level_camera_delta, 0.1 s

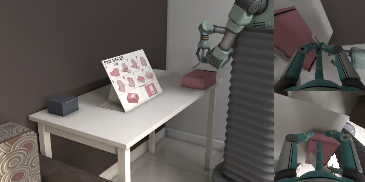R 482 479 2277, 0 100 0, 67 0 -74, 37, tips 0 -27 147, 23 13 146, -23 13 147. L 464 445 2115, -75 47 48, -39 -88 26, 0, tips 0 7 147, 6 -4 147, -6 -4 146. Base. Camera 1373, 0 30 95, 100 0 0

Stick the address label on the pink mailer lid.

R494500490500498500501t500501499i499500500m499500500 L501506499t500490495i489507493m509507494 B500500500
